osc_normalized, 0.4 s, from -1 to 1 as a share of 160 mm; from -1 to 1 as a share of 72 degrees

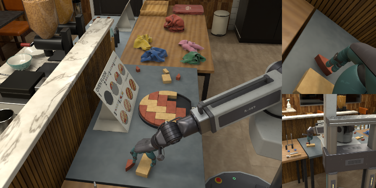R 544 314 860, 0 0 -100, 100 2 0, 65, tips 14 8 122, 24 88 123, 6 88 123, -9 31 78, -18 32 70. Base. Camera 277 969 1745, 31 -75 -59, -93 -37 -2

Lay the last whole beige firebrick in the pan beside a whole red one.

[-0.010, 0.007, -0.053, 0.000, 0.000, 0.000, -0.40, 0.000, 0.000, 0.000, 0.000, 0.000, 0.000, 0.000, 0.000, 0.000, 0.000, 0.000, 0.000, 0.000, 0.000, 0.000, 0.000, 0.000, 0.000]
